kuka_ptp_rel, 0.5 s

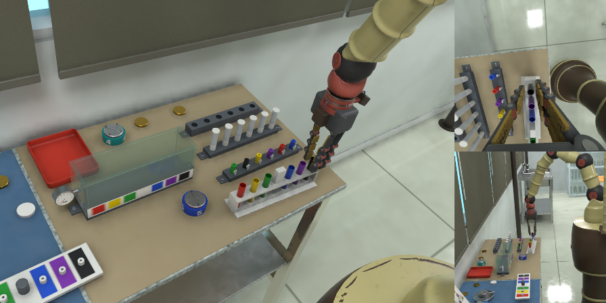R joints 19 21 39 93 -2 26 -114, 523 -175 81, -1 -1 -100, -99 -10 1, 26. Torso joints 262. Camera 0 447 782, 59 -41 -69, -43 -89 16

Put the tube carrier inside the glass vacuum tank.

PTP_REL {A1 -3.70, A2 -5.81, A3 -1.17, A4 3.96, A5 0.16, A6 3.15, A7 3.51}
GRIP(28.8)
